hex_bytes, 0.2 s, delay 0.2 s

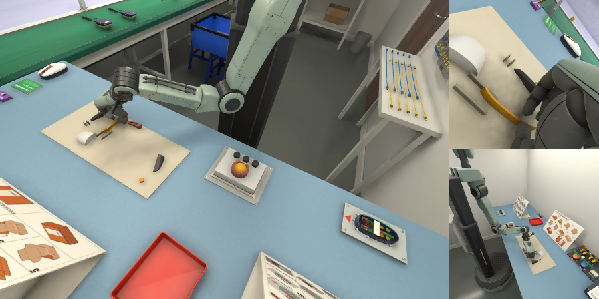R -359 607 620, 5 99 16, -91 -2 41, 4, tips 22 39 129, 24 73 131, 8 53 89, -13 49 80. Base. Camera 621, 9 76 64, 99 -11 0

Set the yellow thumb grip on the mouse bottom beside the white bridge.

800800800800800800FEB8008138008067E6806800800800800800800800800800
